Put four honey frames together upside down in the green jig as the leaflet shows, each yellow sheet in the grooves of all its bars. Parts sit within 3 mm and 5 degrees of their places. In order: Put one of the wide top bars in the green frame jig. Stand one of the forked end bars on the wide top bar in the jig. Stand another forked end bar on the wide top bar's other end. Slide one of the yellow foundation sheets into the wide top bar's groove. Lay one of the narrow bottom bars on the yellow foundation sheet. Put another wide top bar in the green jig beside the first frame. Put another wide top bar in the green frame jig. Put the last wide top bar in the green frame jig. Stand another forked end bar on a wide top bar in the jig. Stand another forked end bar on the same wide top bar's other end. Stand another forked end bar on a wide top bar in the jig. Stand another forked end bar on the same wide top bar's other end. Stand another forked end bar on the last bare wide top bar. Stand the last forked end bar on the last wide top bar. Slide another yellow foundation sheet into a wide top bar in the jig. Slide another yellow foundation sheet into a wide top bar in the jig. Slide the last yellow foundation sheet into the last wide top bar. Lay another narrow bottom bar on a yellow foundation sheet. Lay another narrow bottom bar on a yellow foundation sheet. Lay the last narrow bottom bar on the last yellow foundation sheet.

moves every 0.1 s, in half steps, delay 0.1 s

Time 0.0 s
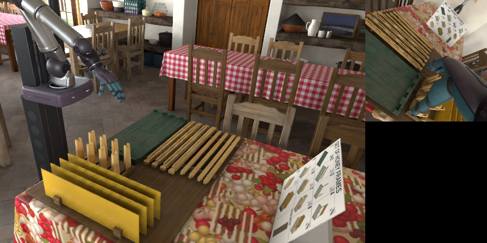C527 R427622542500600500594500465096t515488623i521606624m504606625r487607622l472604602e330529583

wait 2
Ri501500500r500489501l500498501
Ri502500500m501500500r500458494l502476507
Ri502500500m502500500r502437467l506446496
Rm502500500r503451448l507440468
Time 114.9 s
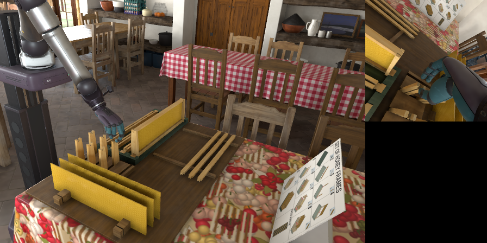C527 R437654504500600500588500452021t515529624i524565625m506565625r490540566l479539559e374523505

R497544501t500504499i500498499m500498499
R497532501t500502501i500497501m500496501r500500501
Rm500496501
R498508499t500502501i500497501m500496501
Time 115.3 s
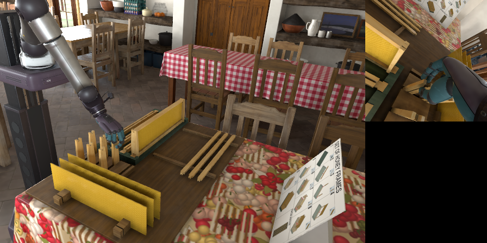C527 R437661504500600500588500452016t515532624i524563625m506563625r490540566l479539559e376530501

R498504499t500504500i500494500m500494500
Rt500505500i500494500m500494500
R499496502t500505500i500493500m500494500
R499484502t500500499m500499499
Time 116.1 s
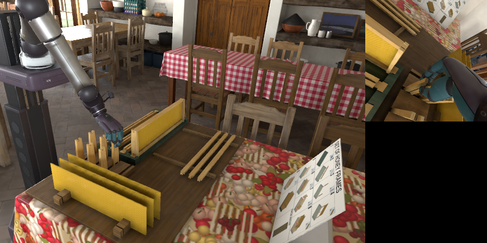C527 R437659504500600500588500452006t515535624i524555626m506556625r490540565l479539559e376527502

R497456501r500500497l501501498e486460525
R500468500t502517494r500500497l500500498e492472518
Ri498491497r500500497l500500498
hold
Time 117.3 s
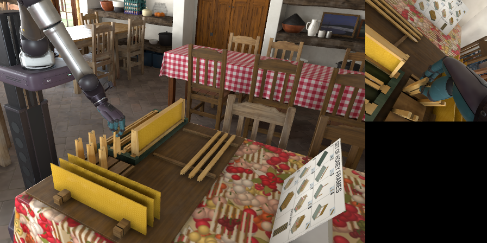C527 R439649509500600500591500459005t515536624i523556626m505556625r490541556l478542551e374518509

R559476629501450498500
R562484632501450498500
R564490632501450498500
R564496632501450498500e556516535
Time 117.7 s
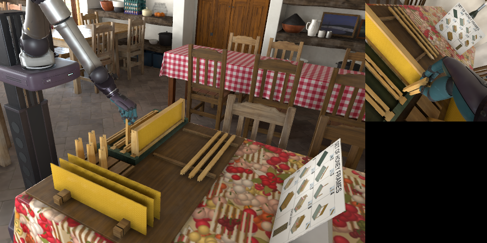C527 R450644532500600500599500488005t515536624i523556626m505556625r490543556l478542551e383516518

R564498632501450498500e558520536
R564498632503450499500
R564498632503450499500
R564498632503450499500
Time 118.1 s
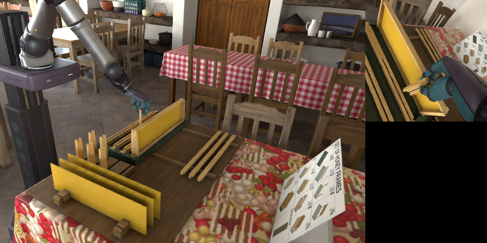C527 R460644551501600500599499512005t515536624i523556626m505556625r490543556l478542551e390518522

R564500632501450498500
R564500632501450498500
R565500630501452498500
R562500632503452499500
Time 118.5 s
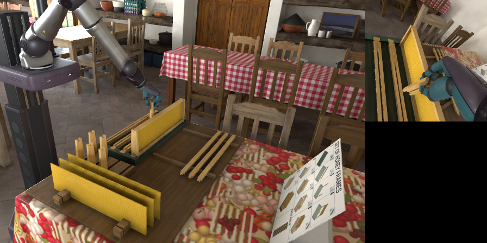C527 R472644575501600501590499543005t515536624i523556626m505556625r490543556l478542551e403523534

R562502632503452499500
R560504633503450499500
R560506633503450499500
R558506632503450499500t501517494m500493497
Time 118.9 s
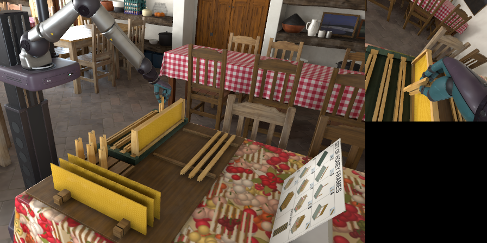C527 R483645596500600502575498566005t515536624i523556626m505556625r490543556l478542551e413531544

R556508632503452499500e553572576
R552512624503454499500
R545518609503460499500
R530528575503472499500
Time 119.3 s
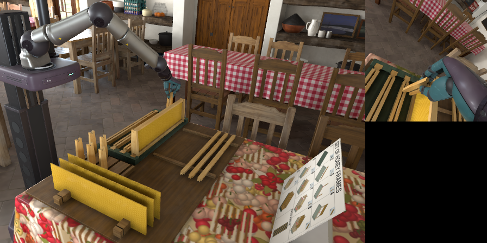C527 R491647615500600503557498582005t515536624i523556626m506556625r490543556l478542551e419540554

R516532541
R504526514501494498500
R499514504
hold
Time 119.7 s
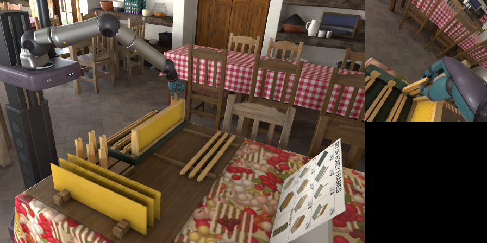C527 R496652625499600504547497588005t515536624i523556626m506556625r490543556l478542551e423550560

hold
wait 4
R497496497
hold
hold
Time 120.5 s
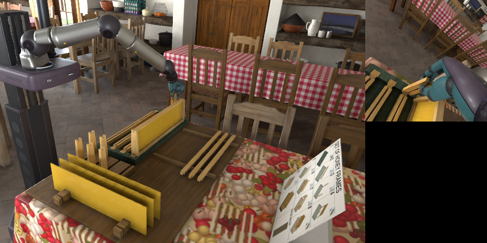C527 R496652625500600504547497588005t515536624i523556626m506556625r490543556l478542551e424550560

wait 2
R496500499
R494504498501504498500
R494508498
R494510498501504498500
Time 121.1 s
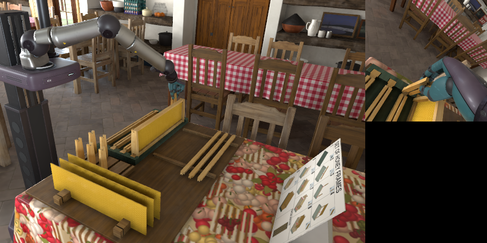C527 R495653625500600504547497588005t515536624i523556626m506556625r490543556l478542551e424550560

R493508496501502498500
R492506491
R491502489
R490498486
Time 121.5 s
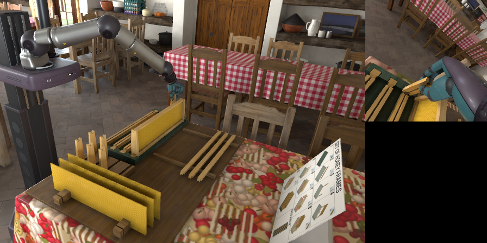C527 R495654624501600504548496587005t515536624i523556626m506556625r490543556l478542551e424551558

R491500489
R494504492
R497508497
R497510501
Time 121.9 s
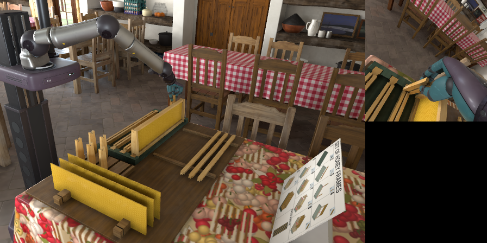C527 R494655622501600504548496587005t515536624i523556626m506556625r490543556l478542551e423551557

R499510504
R499510504
R499510502
R499508502
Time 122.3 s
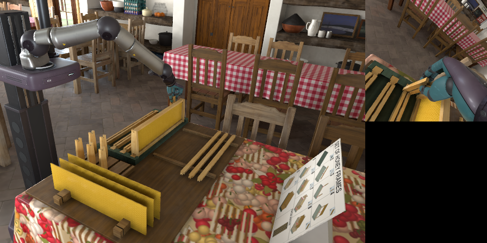C527 R494657623501600504548496587005t515536624i523556626m506556625r490543556l478542551e424552557

R497506501
R497504501
hold
hold
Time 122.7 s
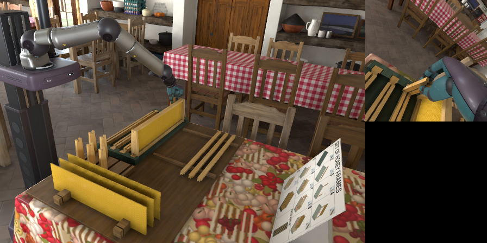C527 R494658623501600504548496587005t515536624i523556626m506556625r490543556l478542551e424553558

R498500499t501511496i499494498m500495498
R496498499t500503499i500499499m500499499
R496496499t500498500i500502500m500502500
R497492497t500497500i500504500m500504500
R499474497t500494500i500507500m500507500r500499501l500500501
R499454497t500492500i500509500m500508500r500498504l500499504
